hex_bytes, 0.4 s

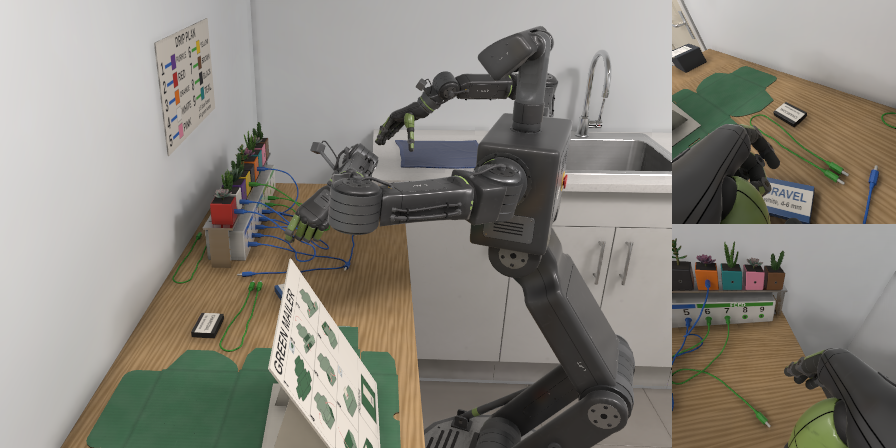R 172 565 1825, -27 91 -33, -77 0 64, 96, tips 15 -12 123, 21 106 124, 4 106 125, -13 107 122, -28 104 102. L -88 627 1316, -36 90 24, 56 0 83, 33, tips 15 -13 109, 16 -80 110, 7 -43 74, -10 -40 66, -21 -39 60. Base. Camera 764, 0 41 91, 100 1 0

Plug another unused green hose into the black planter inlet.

7F08097FF8008008000008008008008008008008008008008008008008008008008CC70595B71B7F99E9A698008008008008008008008008008008008008008008007FE804801
